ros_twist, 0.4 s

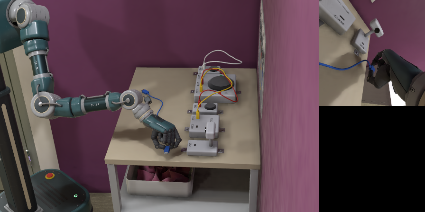R 153 -765 837, -21 -33 -92, 48 -85 19, 6, tips 17 32 107, 19 60 108, 6 46 62, -10 42 56, -22 41 51. Base. Camera -860 -1865 1981, 56 63 -54, 72 -70 -6

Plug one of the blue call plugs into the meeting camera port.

twist: {linear: {x: 0.034, y: 0.010, z: 0.040}, angular: {x: -0.05, y: -0.78, z: -0.59}}
gripper: {position: 0.000}
thumb: {thumb_x: 0.002, thumb_y: 0.000, thumb_z: -0.002}
index: {index_x: 0.000, index_y: 0.000, index_z: -0.002}
middle: {middle_x: 0.000, middle_y: 0.000, middle_z: 0.000}
ring: {ring_x: 0.000, ring_y: 0.004, ring_z: -0.001}
little: {little_x: 0.000, little_y: 0.000, little_z: 0.000}
cmd_vel: {linear: {x: 0.000, y: 0.000}, angular: {z: 0.000}}
